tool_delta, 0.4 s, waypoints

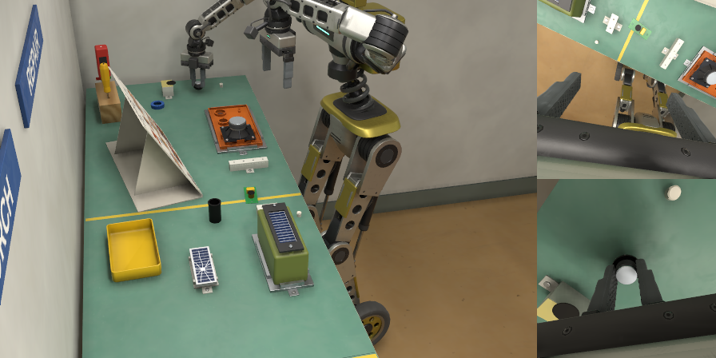R -255 1054 2281, 0 100 0, 96 0 -29, 25. L 27 705 1583, 0 100 0, -43 0 90, 110. Base. Camera 1090, 0 54 84, 100 -1 0

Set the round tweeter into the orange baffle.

R389585466500500500475 L500500500 B500500500
